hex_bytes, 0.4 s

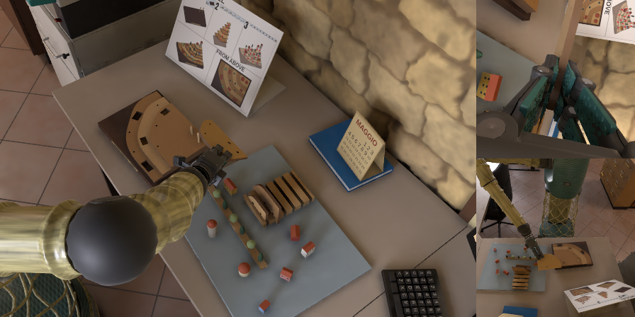R -52 1065 787, 29 54 79, 51 -78 35, 8. Base. Camera 1217, 0 81 59, 100 0 0

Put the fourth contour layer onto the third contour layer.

B1971D88F5187B4640FFF800800800
